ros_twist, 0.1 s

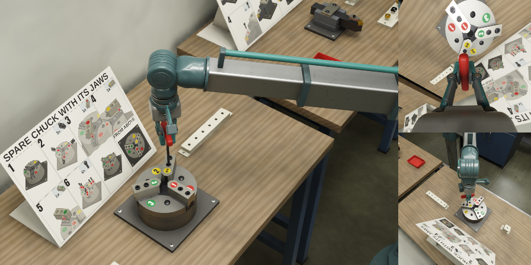R 557 -688 234, 0 0 -100, 79 -61 0, 14. Base. Camera 1376 56 1390, -55 -43 -72, -61 79 -1

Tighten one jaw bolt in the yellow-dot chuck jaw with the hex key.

twist: {linear: {x: 0.000, y: 0.000, z: 0.000}, angular: {x: 0.01, y: 0.00, z: 2.22}}
gripper: {position: 0.000}
cmd_vel: {linear: {x: 0.000, y: 0.000}, angular: {z: 0.00}}
